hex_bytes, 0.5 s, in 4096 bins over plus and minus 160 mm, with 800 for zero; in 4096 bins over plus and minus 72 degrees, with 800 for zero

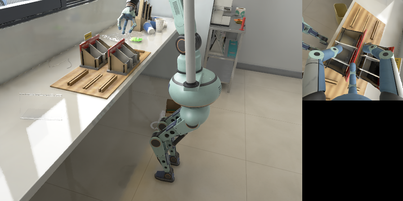R -149 447 1609, -18 77 -61, -95 2 31, 58, tips 0 -38 146, 32 18 147, -32 19 147. Base. Camera 1544, 3 52 86, 100 -5 0

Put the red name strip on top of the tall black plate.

81B7C37DF80080080096F800800800800800800800800800800800800
